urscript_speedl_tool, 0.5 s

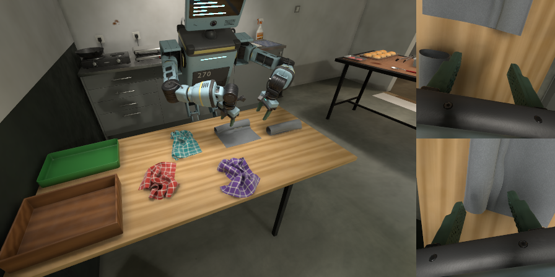R 84 581 963, -4 94 35, 67 28 -68, 60. L 288 574 1015, -23 95 20, -34 -27 90, 65. Base. Camera 681, -2 59 81, 100 4 0

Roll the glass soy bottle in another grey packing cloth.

speedl(in_tool([0.044, -0.008, 0.019, -0.08, -0.20, -0.62]), a=5) # right
rq_move(117) # right
speedl(in_tool([-0.070, -0.032, -0.024, 0.14, -0.07, 0.02]), a=5) # left
rq_move(70) # left
set_base([0.000, 0.000, 0.000])
